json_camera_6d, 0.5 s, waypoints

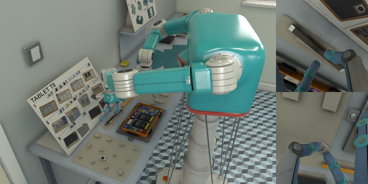R 43 -13 1376, 1 82 57, -81 34 -47, 13, tips 0 -14 123, 81 0 120, 0 13 122, -79 0 121. L -129 99 1253, 2 82 57, -84 -29 46, 15, tips 0 14 123, 96 0 109, 0 -14 123, -95 0 110. Base. Camera 837, -1 -82 -57
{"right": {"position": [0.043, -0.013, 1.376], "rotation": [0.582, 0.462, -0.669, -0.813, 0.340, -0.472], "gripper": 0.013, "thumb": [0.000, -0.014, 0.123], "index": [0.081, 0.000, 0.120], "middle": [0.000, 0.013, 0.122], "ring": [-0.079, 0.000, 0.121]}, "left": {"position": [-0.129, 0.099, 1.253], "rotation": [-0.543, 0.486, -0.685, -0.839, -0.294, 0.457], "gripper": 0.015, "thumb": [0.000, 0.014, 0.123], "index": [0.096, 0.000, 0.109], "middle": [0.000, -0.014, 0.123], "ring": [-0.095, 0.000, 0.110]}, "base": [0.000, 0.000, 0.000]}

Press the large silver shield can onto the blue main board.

{"right": {"position": [0.048, 0.047, 1.298], "rotation": [-0.274, 0.553, -0.787, -0.962, -0.148, 0.230], "gripper": 0.000, "thumb": [0.000, -0.006, 0.119], "index": [0.085, 0.000, 0.117], "middle": [0.000, 0.001, 0.116], "ring": [-0.079, 0.000, 0.121]}, "left": {"position": [-0.129, 0.100, 1.253], "rotation": [-0.541, 0.487, -0.686, -0.840, -0.293, 0.456], "gripper": 0.015, "thumb": [0.000, 0.014, 0.123], "index": [0.096, 0.000, 0.108], "middle": [0.000, -0.014, 0.123], "ring": [-0.097, 0.000, 0.108]}, "base": [0.000, 0.000, 0.000]}
